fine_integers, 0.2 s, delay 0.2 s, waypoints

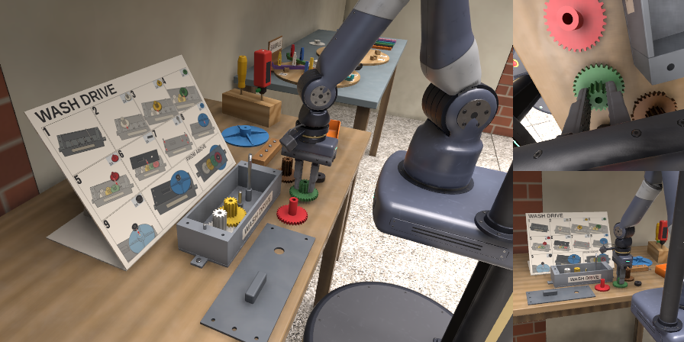R 327 143 32, 0 0 -100, 100 0 0, 22. Base. Camera 154 855 493, 33 -79 -51, -91 -41 4
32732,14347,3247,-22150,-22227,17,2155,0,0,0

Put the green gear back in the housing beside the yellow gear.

33318,17191,9805,-22211,-22284,68,29,-3,0,-4
